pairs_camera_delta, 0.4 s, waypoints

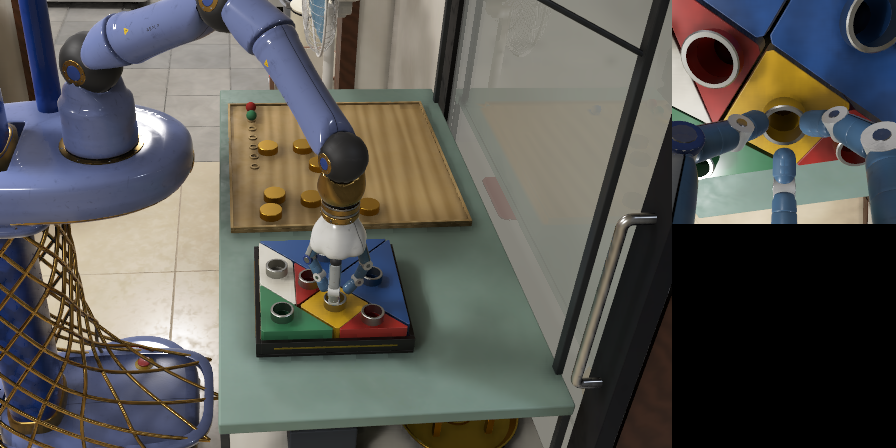R -1 108 1361, -5 82 57, 82 36 -45, 26, tips 0 -21 145, 19 11 145, -17 10 144. Base. Camera 1796, 5 -82 -58

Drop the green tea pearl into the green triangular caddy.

position x=-3 y=-19 z=+2 grip=+16 thumb thumb_x=+0 thumb_y=-9 thumb_z=+1 index index_x=+7 index_y=+4 index_z=+2 middle middle_x=-9 middle_y=+5 middle_z=+2
